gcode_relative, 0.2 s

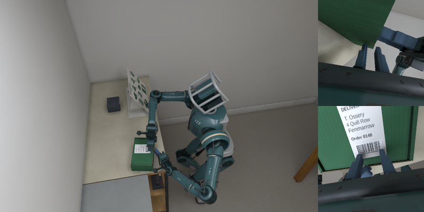R 458 42 91, 13 -2 -99, -15 -99 0, 38. L 416 72 70, 35 -93 -13, 4 -13 99, 18. Base. Camera 501 1027 1464, -9 -71 -70, -99 17 -4

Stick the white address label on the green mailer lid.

T1 G91 G1 X-6.8 Y-23.2 Z36.9 A-0.2 B-0.1 C-0.3 S55.0
T2 G91 G1 X-4.5 Y33.7 Z20.8 A0.0 B0.0 C0.0 S40.2
